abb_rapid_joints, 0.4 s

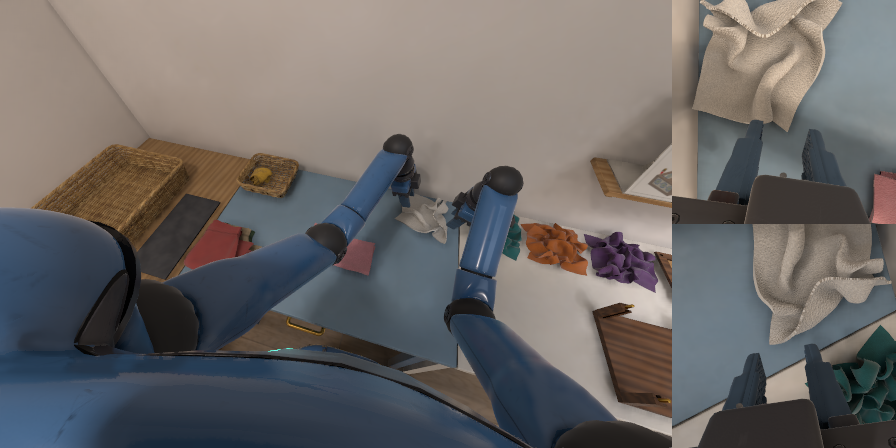R joints 3 29 94 6 -111 -75, 620 -226 923, 20 9 -98, 95 -27 17, 36. L joints -21 46 62 15 -93 -76, 666 -74 922, 12 -33 -94, -98 14 -17, 36. Torso joints 635. Base. Camera 99 19 1549, 54 15 -83, 27 -96 0
T_ROB_R: MoveAbsJ [3.5,28.9,93.9,6.2,-111.2,-75.2], vmax, fine, tool0;
T_ROB_R: g_MoveTo 35.8;
T_ROB_L: MoveAbsJ [-21.1,45.7,61.7,15.3,-93.2,-75.6], vmax, fine, tool0;
T_ROB_L: g_MoveTo 36.3;
Set_torso [635.4];
Set_base [0.0,0.0,0.0];

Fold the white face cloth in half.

T_ROB_R: MoveAbsJ [3.5,29.3,94.3,6.2,-112.0,-75.1], vmax, fine, tool0;
T_ROB_L: MoveAbsJ [-21.2,45.8,62.3,15.3,-94.0,-75.4], vmax, fine, tool0;
Set_torso [592.5];
Set_base [0.0,-0.2,0.0];
